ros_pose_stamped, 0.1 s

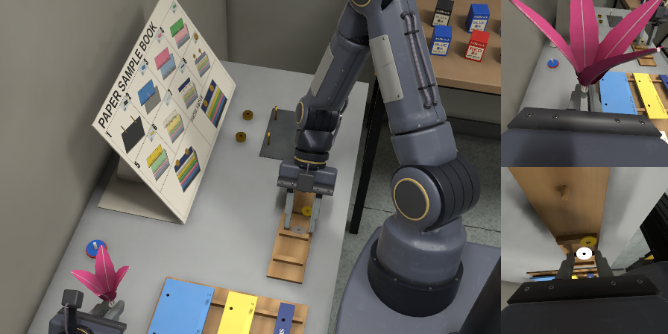R 279 -260 29, 0 62 -79, -100 0 0, 39. L 556 31 104, -4 -82 -57, -100 5 0, 12. Base. Camera 208 493 1134, 14 -61 -78, -98 -22 0
right_pose: {position: {x: 0.2788, y: -0.2597, z: 0.0292}, orientation: {x: -0.666, y: 0.670, z: 0.232, w: 0.231}}
right_gripper: {position: 0.0387}
left_pose: {position: {x: 0.5564, y: 0.0312, z: 0.1039}, orientation: {x: 0.611, y: -0.643, z: 0.320, w: 0.335}}
left_gripper: {position: 0.0115}
base: {forward: 0.0000, left: 0.0000, turn_left: 0.000}

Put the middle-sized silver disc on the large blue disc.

right_pose: {position: {x: 0.2789, y: -0.2575, z: 0.0255}, orientation: {x: -0.666, y: 0.670, z: 0.232, w: 0.231}}
left_pose: {position: {x: 0.5563, y: 0.0312, z: 0.1040}, orientation: {x: 0.610, y: -0.643, z: 0.320, w: 0.335}}
left_gripper: {position: 0.0000}
base: {forward: 0.0001, left: 0.0000, turn_left: 0.000}
